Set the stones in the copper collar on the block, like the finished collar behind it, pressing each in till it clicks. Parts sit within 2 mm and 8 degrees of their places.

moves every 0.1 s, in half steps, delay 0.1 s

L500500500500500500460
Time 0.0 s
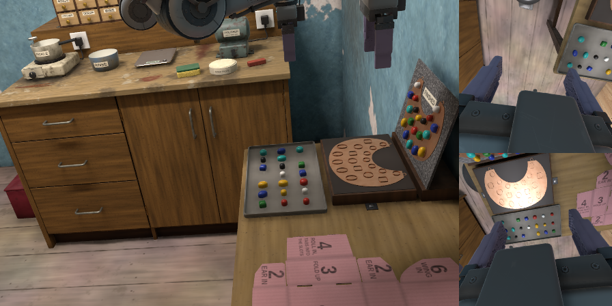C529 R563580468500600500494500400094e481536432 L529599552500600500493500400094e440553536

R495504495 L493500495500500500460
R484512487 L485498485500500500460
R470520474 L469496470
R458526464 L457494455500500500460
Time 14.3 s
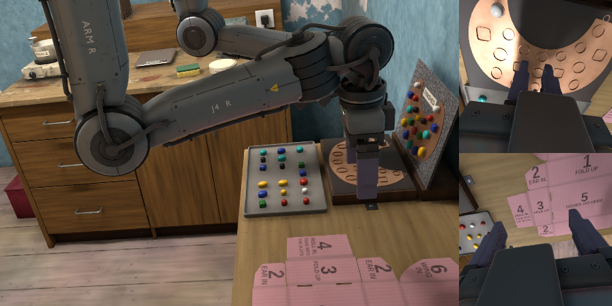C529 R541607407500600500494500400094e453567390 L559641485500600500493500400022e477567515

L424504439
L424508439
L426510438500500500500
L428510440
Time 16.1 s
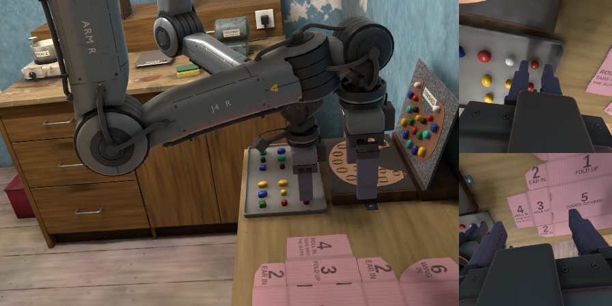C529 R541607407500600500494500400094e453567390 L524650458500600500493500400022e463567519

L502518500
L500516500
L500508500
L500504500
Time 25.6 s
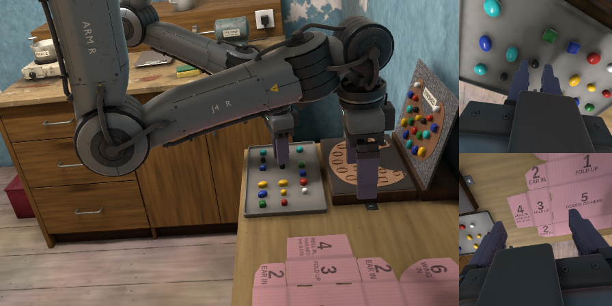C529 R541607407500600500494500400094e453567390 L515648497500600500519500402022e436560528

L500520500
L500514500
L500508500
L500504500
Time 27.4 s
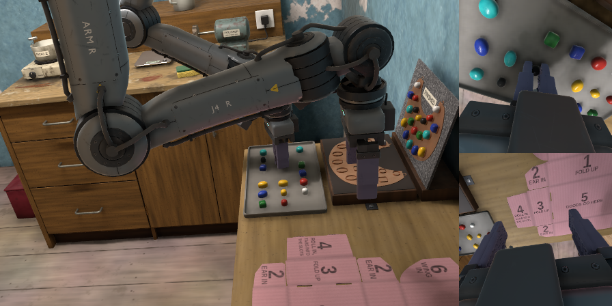C529 R541607407500600500494500400094e453567390 L515651498500600500519500402012e437561528

L552462493
L579468490
L593476491
L599482490
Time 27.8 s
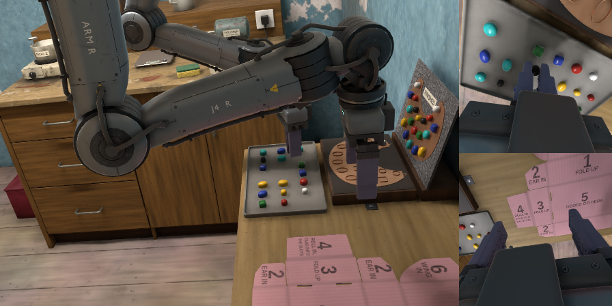C529 R541608407500600500494500400094e453567390 L525643496500600500519500402012e443563525

L598488490
L598492490
L593496491
L585500491
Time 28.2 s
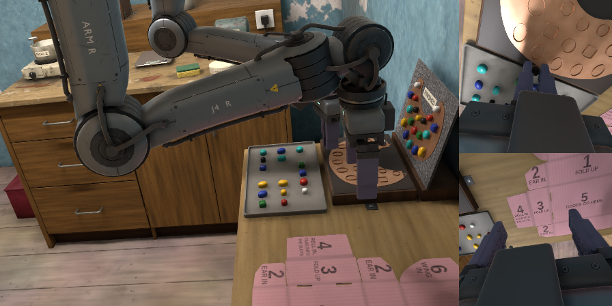C529 R541607407500600500494500400094e453567390 L547640494500600500519500402012e462567518

L571504493
L554504494
L535506496
L518506499
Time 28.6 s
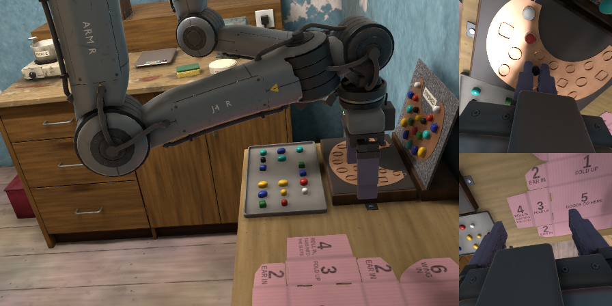C529 R541607407500600500494500400094e453567390 L563641492500600500519500402012e477567514

L508504499
hold
hold
hold
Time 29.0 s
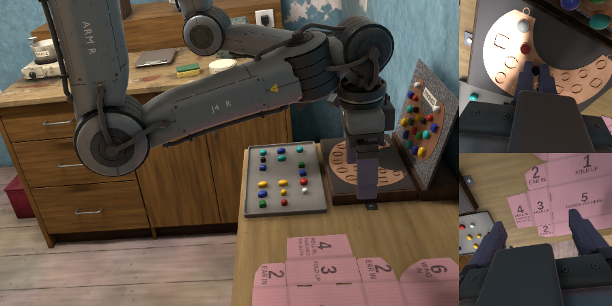C529 R541607407500600500494500400094e453567390 L566642492500600500519500402012e480567514

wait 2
L498508502
L496514501
L498516500
L500514500
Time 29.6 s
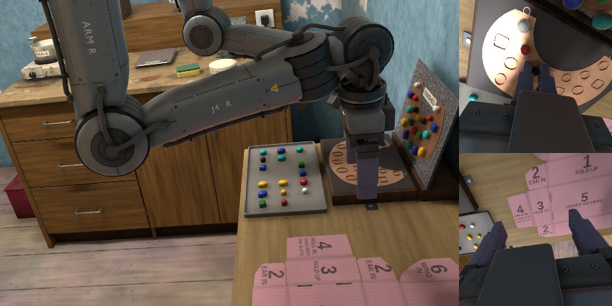C529 R541607407500600500494500400094e453567390 L565643492500600500519500402012e480567514

L500510500
L500506500500500500510
L500504500500500500506
hold
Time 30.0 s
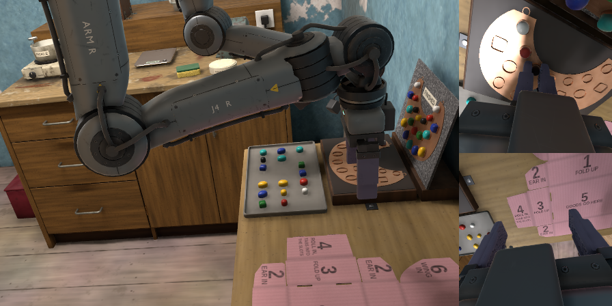C529 R541607407500600500494500400094e453567390 L565646492500600500519500402012e481567513

hold
L500498500
L500492500
L500486500
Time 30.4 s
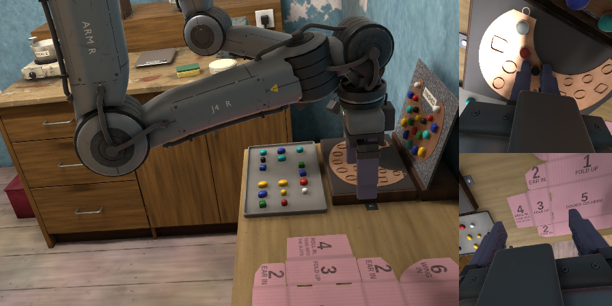C529 R541607407500600500494500400094e453567390 L565646492500600500519500402018e481567513

L502486500
L502490500
L502494500
hold
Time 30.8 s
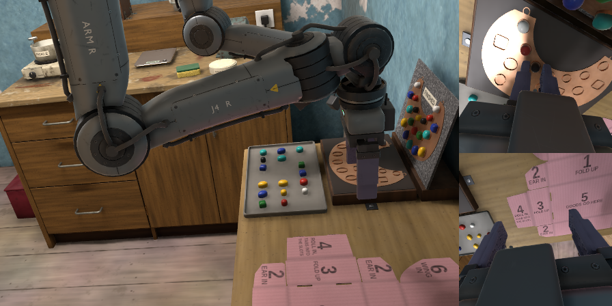C529 R541607407500600500494500400094e453567390 L566643492500600500519500402018e480567514

hold
L500500500500500500482
hold
hold
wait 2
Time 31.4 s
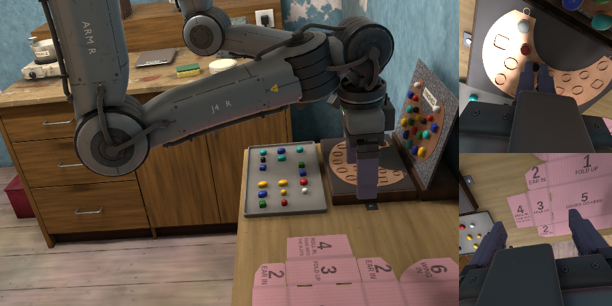C529 R541607407500600500494500400094e453567390 L566643492500600500519500402002e480567514

hold
L500502500
L500506500
L498512502
L496516501
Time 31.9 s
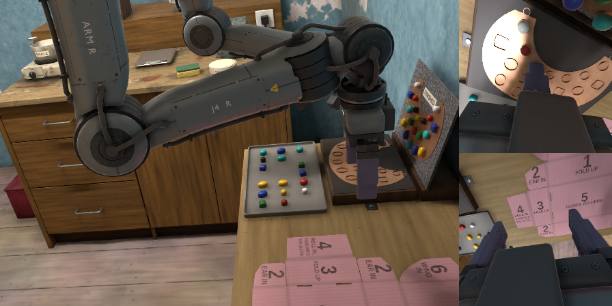C529 R541607407500600500494500400094e453567390 L566643492500600500519500402000e480567514

L491524502
L489530502
L487538504
L485538503
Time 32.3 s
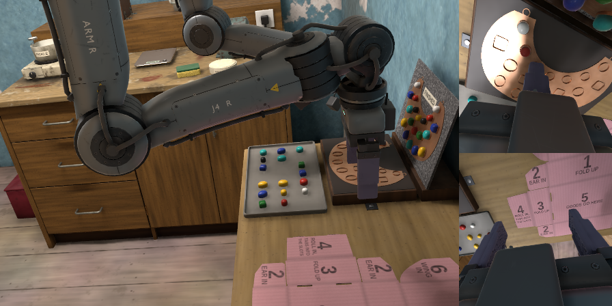C529 R541608407500600500494500400094e453567390 L566644492501600500519499402000e480567513

hold
hold
L491516502
L494496499502500502522
